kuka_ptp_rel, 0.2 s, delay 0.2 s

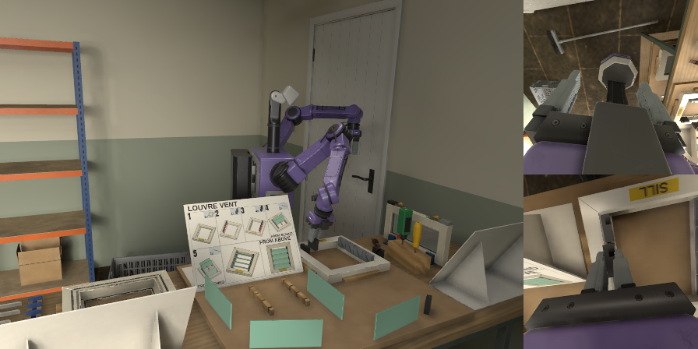R joints 135 3 -78 131 66 -82 -16, 141 -474 128, -11 35 -93, 95 31 0, 15. L joints 152 20 38 76 4 -111 65, 523 181 371, 0 0 -100, 0 -100 0, 94. Torso joints 748. Base. Camera -292 -1909 708, 15 97 -22, 99 -14 3

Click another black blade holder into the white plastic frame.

R: PTP_REL {A1 -1.24, A2 2.53, A3 2.78, A4 -0.03, A5 1.18, A6 3.82, A7 -2.22}
R: GRIP(0.0)
